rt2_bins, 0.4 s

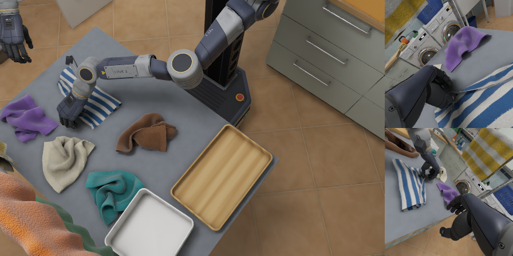R 578 -383 112, 10 10 -99, 74 66 14, 50, tips 15 15 125, 21 79 125, 4 79 126, -12 80 122, -27 82 109. L 643 -130 20, 5 -1 -100, -97 22 -5, 19, tips 15 -29 124, 21 -64 126, 4 -64 125, -13 -62 121, -28 -65 109. Base. Camera 766 494 1099, -30 -23 -93, -61 79 0

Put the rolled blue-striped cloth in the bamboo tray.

0 128 128 128 128 128 128 124 128 128 128 128 128 128 128 128 128 128 128 128 128 128 128 138 129 128 126 117 130 200 128 128 128 128 128 128 128 128 128 128 128 128 128 128 128 128 128 128
